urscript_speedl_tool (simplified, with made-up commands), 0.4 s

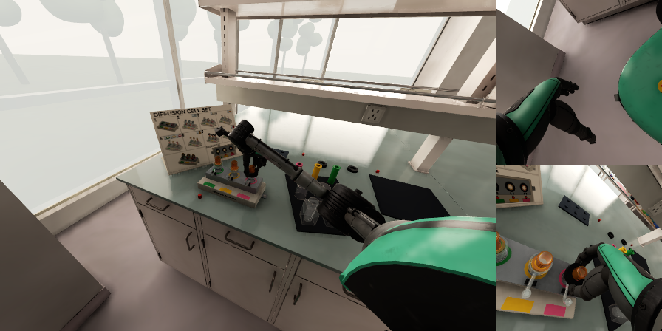R 35 380 551, 0 100 0, 56 0 83, 45, tips 15 16 124, 24 76 125, 6 76 126, -10 43 56, -22 42 51. L -311 924 -182, -7 98 -20, 47 -14 -87, 96, tips 15 12 123, 21 -106 124, 4 -106 125, -13 -107 122, -28 -104 102. Base. Head -32 28. Camera 1343, 3 54 84, 100 -5 0

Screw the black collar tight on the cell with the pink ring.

right: speedl(in_tool([0.001, 0.000, 0.000, 0.01, 0.00, -1.18]), a=5)
right: rq_move(121)
right: set_thumb([-0.005, -0.040, 0.005])
right: set_index([0.002, 0.023, 0.002])
right: set_middle([0.000, 0.024, 0.004])
right: set_ring([0.000, 0.000, 0.000])
right: set_little([0.000, 0.000, 0.000])
left: speedl(in_tool([0.000, 0.000, 0.000, 0.00, 0.00, 0.00]), a=5)
left: rq_move(0)
left: set_thumb([0.000, 0.000, 0.000])
left: set_index([0.000, 0.000, 0.000])
left: set_middle([0.000, 0.000, 0.000])
left: set_ring([0.000, 0.000, 0.000])
left: set_little([0.000, 0.000, 0.000])
set_base([0.000, 0.000, 0.000])
set_head([0.00, 0.00])
